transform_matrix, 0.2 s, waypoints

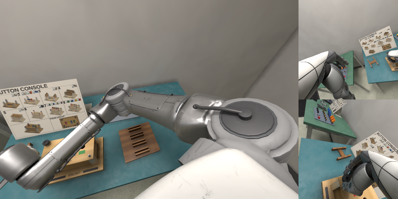R 523 227 944, 0 0 -100, 93 36 0, 19, tips 15 31 134, 26 65 135, 6 66 135, -11 47 60. L 367 531 1379, 0 0 -100, -100 0 0, 104, tips 9 10 133, 25 -112 135, 7 -113 135, -11 -113 131. Base. Head -38 47. Camera 117 -45 1516, 53 -42 -73, -62 -79 0
right matrix: -0.363 0.932 -0.003 0.523 0.932 0.363 0.002 0.227 0.003 -0.002 -1.000 0.944; gripper: 0.019; thumb: 0.015 0.031 0.134; index: 0.026 0.065 0.135; middle: 0.006 0.066 0.135; ring: -0.011 0.047 0.060
left matrix: -0.002 -1.000 -0.001 0.367 -1.000 0.002 -0.003 0.531 0.003 0.001 -1.000 1.379; gripper: 0.104; thumb: 0.009 0.010 0.133; index: 0.025 -0.112 0.135; middle: 0.007 -0.113 0.135; ring: -0.011 -0.113 0.131
base: 0.000 0.000 0.000
head: -0.665 0.821

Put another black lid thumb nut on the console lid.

right matrix: -0.365 0.931 0.003 0.523 0.931 0.365 -0.001 0.226 -0.002 0.002 -1.000 0.939; gripper: 0.003; thumb: 0.015 0.045 0.130; index: 0.024 0.057 0.132; middle: 0.006 0.061 0.133
left matrix: -0.002 -1.000 0.000 0.367 -1.000 0.002 -0.002 0.530 0.002 0.000 -1.000 1.380
base: -0.001 0.000 -0.001
head: -0.662 0.821
